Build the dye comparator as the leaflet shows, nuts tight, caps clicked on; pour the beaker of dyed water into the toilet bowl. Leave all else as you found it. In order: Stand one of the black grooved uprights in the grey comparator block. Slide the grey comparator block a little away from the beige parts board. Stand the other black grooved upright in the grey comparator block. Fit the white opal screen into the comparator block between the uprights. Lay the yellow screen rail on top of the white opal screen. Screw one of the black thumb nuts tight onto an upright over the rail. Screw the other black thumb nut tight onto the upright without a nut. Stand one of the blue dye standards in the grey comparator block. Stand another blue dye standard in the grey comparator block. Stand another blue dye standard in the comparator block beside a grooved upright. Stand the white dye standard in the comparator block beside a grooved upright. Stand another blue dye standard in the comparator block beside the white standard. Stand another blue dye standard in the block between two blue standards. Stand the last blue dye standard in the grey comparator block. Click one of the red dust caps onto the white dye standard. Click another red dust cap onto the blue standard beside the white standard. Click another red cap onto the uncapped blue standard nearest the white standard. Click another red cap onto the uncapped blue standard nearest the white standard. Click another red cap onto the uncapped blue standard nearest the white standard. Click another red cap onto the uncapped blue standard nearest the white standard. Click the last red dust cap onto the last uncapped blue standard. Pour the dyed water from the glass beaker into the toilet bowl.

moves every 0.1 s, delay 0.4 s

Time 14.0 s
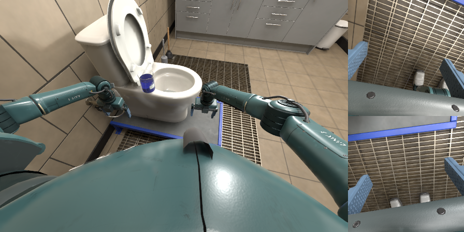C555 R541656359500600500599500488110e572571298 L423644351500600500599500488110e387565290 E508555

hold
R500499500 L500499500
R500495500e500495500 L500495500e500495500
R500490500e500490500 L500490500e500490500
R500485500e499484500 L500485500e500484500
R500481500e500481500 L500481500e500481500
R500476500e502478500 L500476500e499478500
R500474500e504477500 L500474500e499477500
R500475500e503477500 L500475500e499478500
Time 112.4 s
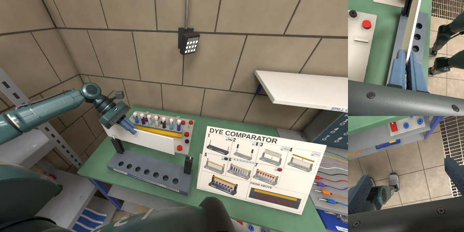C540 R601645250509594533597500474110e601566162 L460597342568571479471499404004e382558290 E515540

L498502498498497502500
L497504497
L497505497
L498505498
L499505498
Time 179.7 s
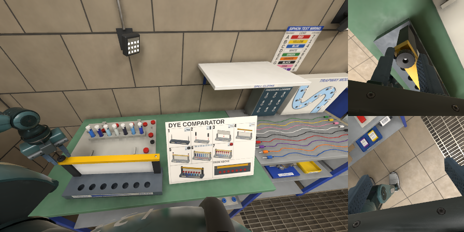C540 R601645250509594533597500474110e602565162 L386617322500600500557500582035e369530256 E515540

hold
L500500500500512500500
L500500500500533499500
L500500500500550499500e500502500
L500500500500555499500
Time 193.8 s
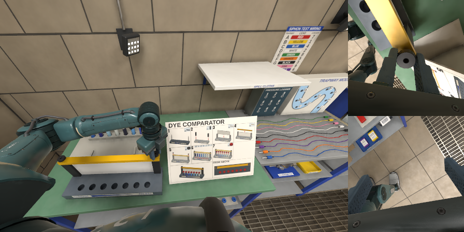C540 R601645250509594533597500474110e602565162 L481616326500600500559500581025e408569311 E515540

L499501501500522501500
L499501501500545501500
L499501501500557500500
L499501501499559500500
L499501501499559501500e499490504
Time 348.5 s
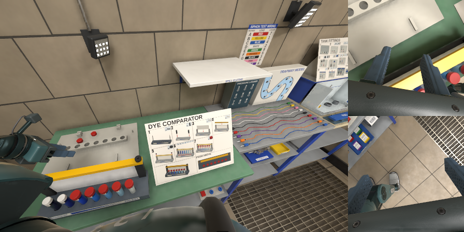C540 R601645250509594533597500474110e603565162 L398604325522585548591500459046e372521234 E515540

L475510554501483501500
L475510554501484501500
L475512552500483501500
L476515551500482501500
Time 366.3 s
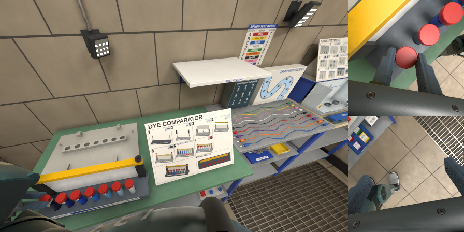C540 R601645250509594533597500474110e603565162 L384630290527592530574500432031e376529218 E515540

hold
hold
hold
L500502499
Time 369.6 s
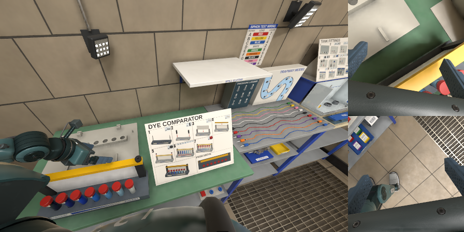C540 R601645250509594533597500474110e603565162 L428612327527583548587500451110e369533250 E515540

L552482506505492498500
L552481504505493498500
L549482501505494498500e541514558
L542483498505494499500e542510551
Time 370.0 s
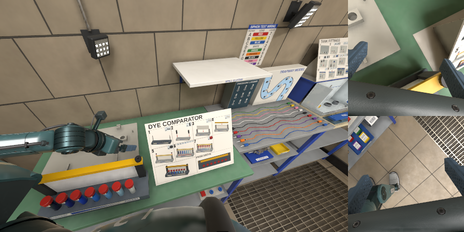C540 R601645250509594533597500474110e603565162 L449607336524578558592500461110e372542272 E515540

L526489497503496499500e528505531
hold
hold
hold
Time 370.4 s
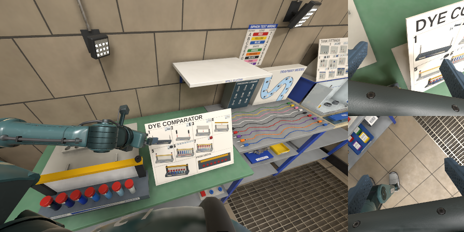C540 R601645250509594533597500474110e603565162 L470599338520573566596500471110e385549297 E515540

hold
hold
hold
L500501500
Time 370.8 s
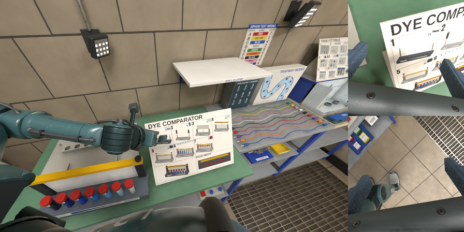C540 R601645250509594533597500474110e603564162 L477596337518571568597499474110e392550305 E515540

hold
hold
hold
B500499499
B498496495
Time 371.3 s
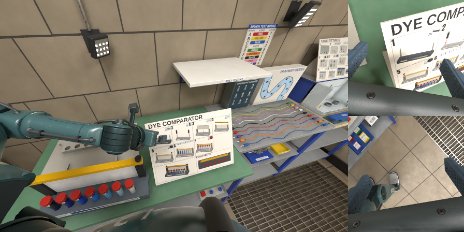C540 R601645250509594533597500474110e603564162 L477596337519571568597499474110e392550305 E515540

B496491489
B494485483
B492481478
B489477473
B487473468
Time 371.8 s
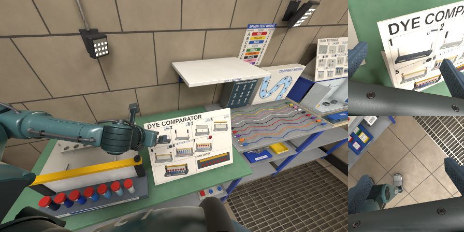C540 R601645250509594533597500474110e603564163 L477597337519571568597499474110e392551304 E515540

B486469464
B485467460
B483465457
B482463455
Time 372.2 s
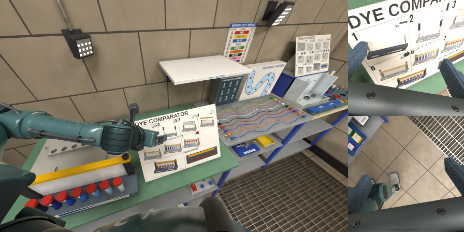C540 R601645250509594533597500474110e603564162 L477596337519571568597499474110e392551304 E515540

B482462455
B482462454
L500500500 B482462454
B482463455
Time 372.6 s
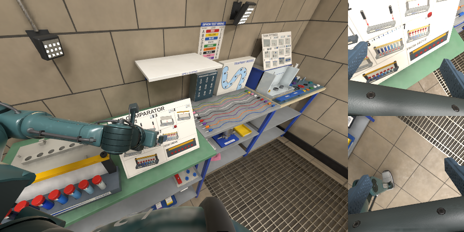C540 R601645250509594533597500474110e603564162 L477596337519571568597499474110e392551304 E515540

B483464457
B484466460
B485469463
B487473467
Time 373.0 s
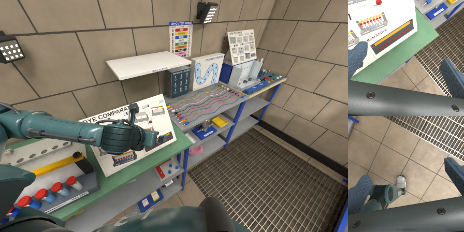C540 R601645250509594533597500474110e602564165 L477596337518571568597500474110e389551304 E515540

B489476471
B491480476
B493484481
B495489487
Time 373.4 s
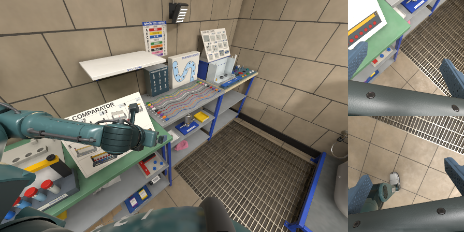C540 R601645250509594533597500474110e602564164 L477596337518571568597500474110e390551304 E515540

B498494493
B501499496
B505502494
B511504487
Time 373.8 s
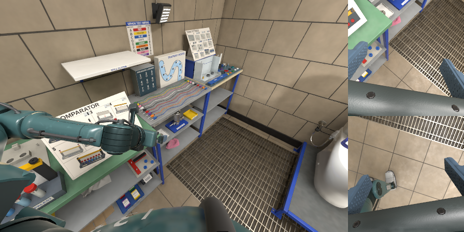C540 R601645250509594533597500474110e602564163 L477596337518571568597500474110e391551305 E515540

B518505479
B525507471
B531508464
B536509457
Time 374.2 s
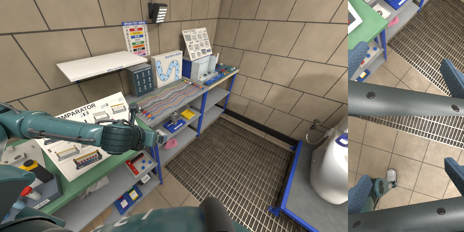C540 R601645250509594533597500474110e603564162 L477596337519571568597499474110e392551304 E515540

B541510451
B547512445
B552513439
B556513434
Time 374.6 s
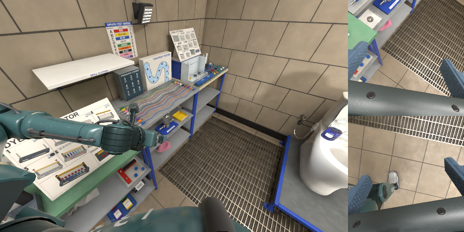C540 R601645250509594533597500474110e604564162 L477596337519571568597499474110e391551301 E515540

B560514428
B564515425
B567516421
B570516418
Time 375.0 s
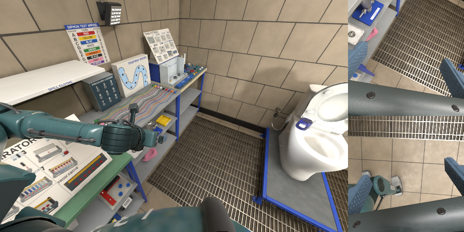C540 R601645250509594533597500474110e603564162 L477596337519571568597499474110e392551305 E515540

B572516415
B574516413
B575516412
B575516412
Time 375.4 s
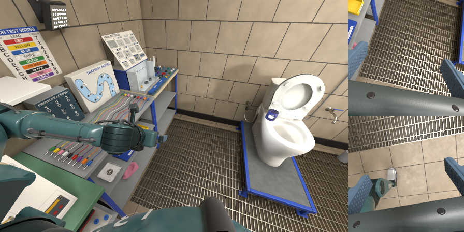C540 R601645250509594533597500474110e603564162 L477596337519571568597499474110e393551305 E515540

B575516412
B575516412
B573516414
B571516417
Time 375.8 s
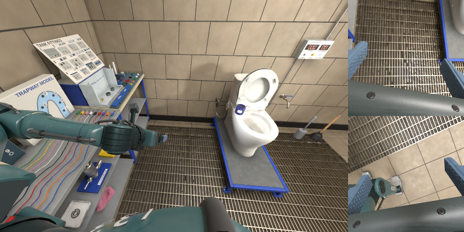C540 R601645250509594533597500474110e605564161 L477596337519571568597499474110e390551297 E515540

B569516420
B566515422
B563515426
B559514430
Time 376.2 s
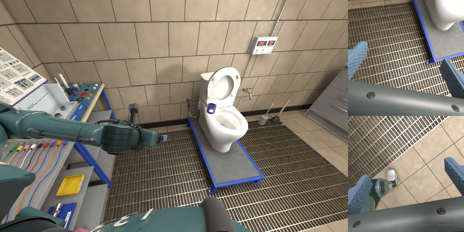C540 R601645250509594533597500474110e605564161 L477596337519571568597499474110e390551297 E515540

B555513435
B550512440
B545512446
B540511453
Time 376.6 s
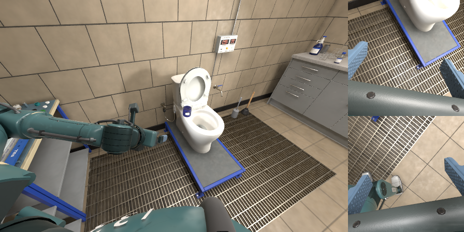C540 R601645250509594533597500474110e604564161 L477596337519571568597499474110e391551299 E515540

B534509460
B529507466
B522506473
B516505480
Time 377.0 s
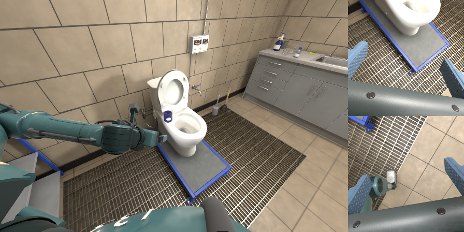C540 R601645250509594533597500474110e604564161 L477596337518571568597499474110e391551300 E515540

B510503488
hold
B501502499
B502504498
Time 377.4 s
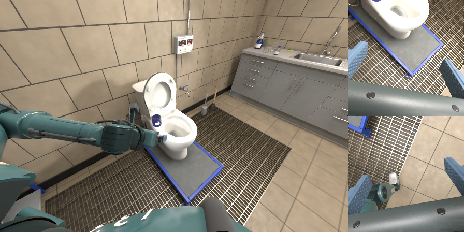C540 R601645250509594533597500474110e603564162 L477596337518571568597500474110e392550303 E515540

B504508496
B506510495
B508513494
B509516492
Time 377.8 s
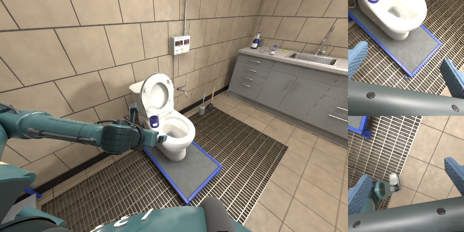C540 R601645250509594533597500474110e603564162 L477596337518571568597500474110e392551305 E515540

B511519490
B512521489
B513523488
B514526487
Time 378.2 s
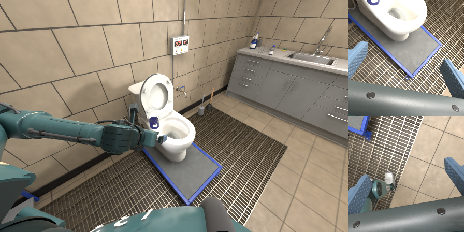C540 R601645250509594533597500474110e603564162 L477596337519571568597500474110e393551304 E515540

B516528485
B518530484
B519532484
B519534483
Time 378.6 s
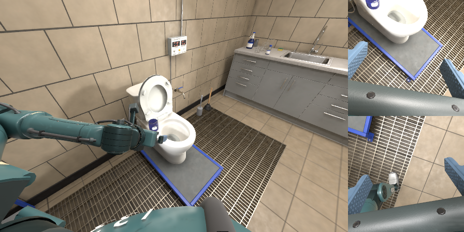C540 R601645250509594533597500474110e604564162 L477596337518571568597500474110e393551303 E515540

B520535482
B521536481
B522538480
B522539480
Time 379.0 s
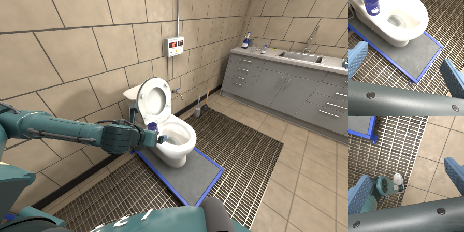C540 R601645250509594533597500474110e604564161 L477596337518571568597500474110e393551303 E515540

B523540480
B524541479
B524541478
B524541478
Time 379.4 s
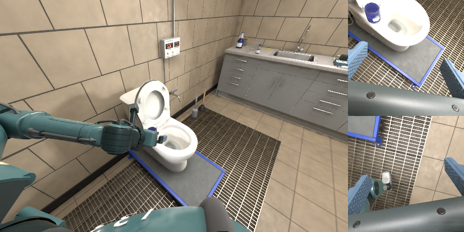C540 R601645250509594533597500474110e605564161 L477596337518571568597500474110e393551302 E515540

B524541479
B524542479
B524541479
B523540479
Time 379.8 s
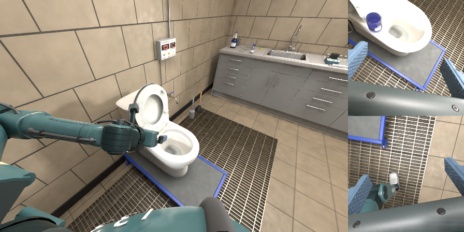C540 R601645250509594533597500474110e605564161 L477596337519571568597499474110e393551302 E515540

B523539479
B522539480
B522538481
B521536482
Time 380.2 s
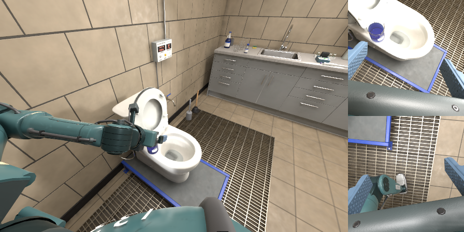C540 R601645250509594533597500474110e603564162 L477596337519571568597499474110e392551305 E515540

B520535482
B519533483
B518531484
B516529485
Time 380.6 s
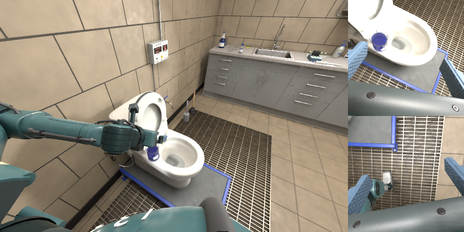C540 R601645250509594533597500474110e605564161 L477596337519571568597499474110e394551302 E515540

B515527486
B514525487
B513522488
B511520490
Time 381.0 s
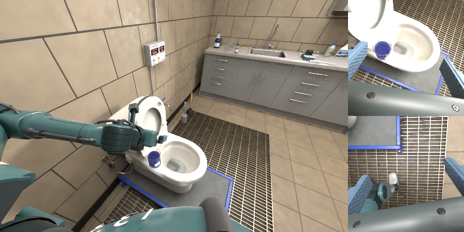C540 R601645250509594533597500474110e604564161 L477596337519571568597499474110e393551303 E515540

B510517491
B508515493
B507512494
B505509495
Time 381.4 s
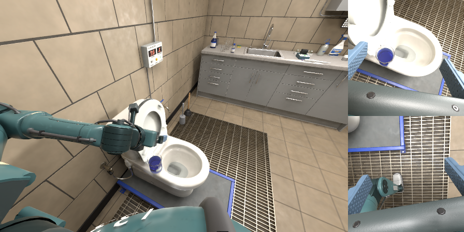C540 R601645250509594533597500474110e604564161 L477596337519571568597499474110e393551303 E515540

B503506497
hold
hold
hold
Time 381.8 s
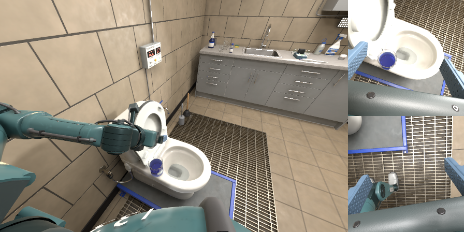C540 R601645250509594533597500474110e603564162 L477596337519571568597499474110e393551304 E515540

hold
hold
hold
R500502500 L500502500
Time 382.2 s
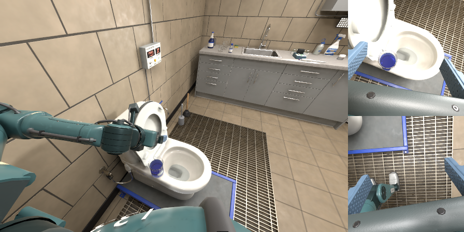C540 R601645250509594533597500474110e603564162 L477596337519571568597499474110e392551305 E515540

R500506500e500506500 L500506500e500506500
R500511500e500512500 L500511500e500512500
R500517500e500517500 L500517500e500518500
R500522500e500521500 L500521500e500520500
R500527500e500525501 L500527500e500524500
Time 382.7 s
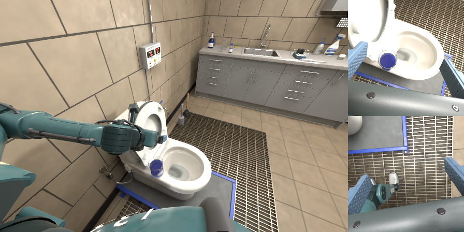C540 R601645250509594533597500474110e603565162 L477597337519571568597499474110e392551305 E515540

R500527500e500525501 L500528500e500526500
R500524500e500523500 L500525500e500524500
R500522500e500522500 L500521500e500522500
R500522500e500522500 L500521500e500522500
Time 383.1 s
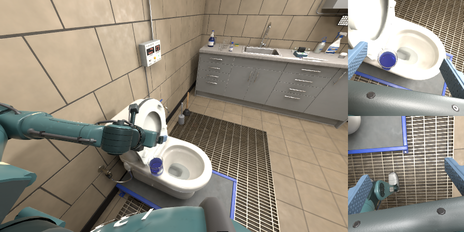C540 R601645250509594533597500474110e603565162 L477597337519571568597500474110e392551305 E515540

R500522500e500522500 L500522500e500522500
R500522500e500522500 L500523500e500522500
R500521500e500521500 L500521500e500521500
R500521500e500521500 L500521500e500521500
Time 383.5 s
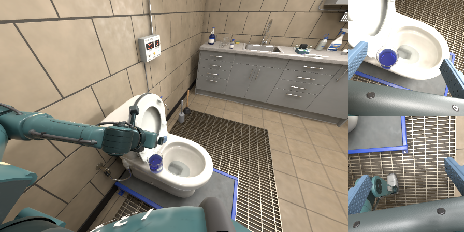C540 R601646250509594533597500474110e603565162 L477598337519571568597499474110e392551305 E515540

R500522500e500522500 L500521500e500521500
R500521500e500522500 L500522500e500522500
R500522500e500522500 L500522500e500522500
R500521500e500521500 L500521500e500522500
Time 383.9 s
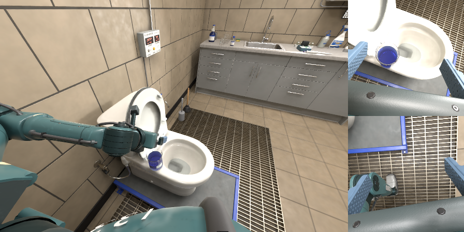C540 R601646250509594533597500474110e603565162 L477598337519571568597499474110e392551305 E515540

R500521500e500521500 L500520500e500521500
R500520500e500521500 L500521500e500521500
R500521500e500521500 L500521500e500521500
R500519500e500520500 L500519500e500520500
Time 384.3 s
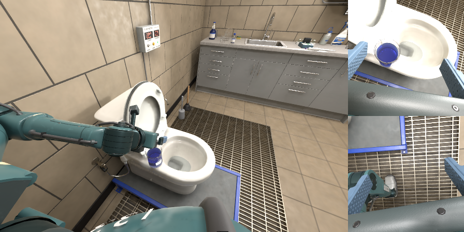C540 R601646250509594533597500474110e603565162 L477598337519571568597499474110e392551305 E515540

R500516500e500518499 L500515500e500518500
R500510500e500512499 L500510500e500513500
Re500505499 L500504500
hold
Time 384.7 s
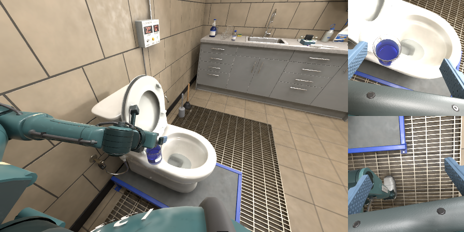C540 R601646250509594533597500474110e603565162 L477598337519571568597499474110e392551305 E515540

hold
L492516507504500499500
L484532514509501497500
L479543515512501496500
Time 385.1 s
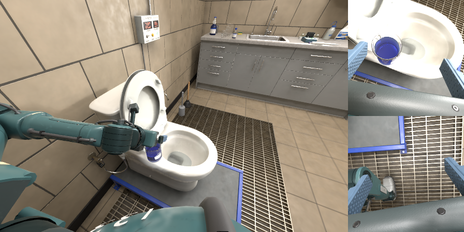C540 R601645250509594533597500474110e603565162 L477596337519571568597499474110e392551305 E515540

L479547513513501496500
L480549508514502496500e492517484
L480551502514502496500e497519488
L483551494514502496500e502525491
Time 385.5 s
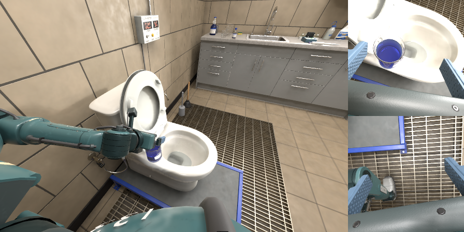C540 R601645250509594533597500474110e603565162 L474602340520566572597499474110e389553301 E515540

L486550488514502496500e507530493
L489545483513502496500e510531495
L492536481511501496500e511528496
L496521487
